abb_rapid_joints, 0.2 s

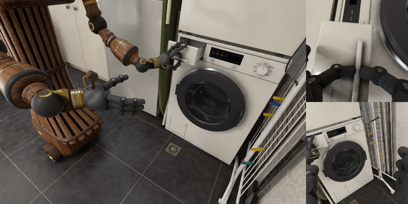R joints 18 5 66 94 -60 5, 672 -86 827, 53 85 -7, 83 -53 -16, 126, tips 0 -75 145, 23 74 147, 0 74 147, -23 74 147. L joints 12 0 56 -111 -57 119, 629 422 761, 62 78 8, 5 6 -100, 2, tips 0 12 129, 23 -81 144, 0 -8 131, -23 -87 141. Torso joints 726. Camera 962 -430 1133, -40 68 -61, 84 54 5
T_ROB_R: MoveAbsJ [18.4,5.0,65.7,93.6,-59.9,4.5], vmax, fine, tool0;
T_ROB_R: g_MoveTo 126.1;
T_ROB_R: Set_thumb [0.0,-75.3,145.1];
T_ROB_R: Set_index [23.0,73.6,146.7];
T_ROB_R: Set_middle [0.0,73.6,146.7];
T_ROB_R: Set_ring [-23.0,73.6,146.7];
T_ROB_L: MoveAbsJ [12.4,0.2,56.4,-110.5,-56.7,118.9], vmax, fine, tool0;
T_ROB_L: g_MoveTo 2.0;
T_ROB_L: Set_thumb [0.0,11.7,128.8];
T_ROB_L: Set_index [23.0,-81.0,143.9];
T_ROB_L: Set_middle [0.0,-8.0,130.9];
T_ROB_L: Set_ring [-23.0,-86.7,140.7];
Set_torso [726.2];

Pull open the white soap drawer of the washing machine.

T_ROB_L: MoveAbsJ [9.3,-1.9,60.4,-114.5,-53.0,119.5], vmax, fine, tool0;
T_ROB_L: g_MoveTo 0.0;
T_ROB_L: Set_thumb [0.0,-5.3,116.2];
T_ROB_L: Set_index [23.0,-78.6,144.8];
T_ROB_L: Set_middle [0.0,19.1,107.3];
T_ROB_L: Set_ring [-23.0,-79.4,144.7];
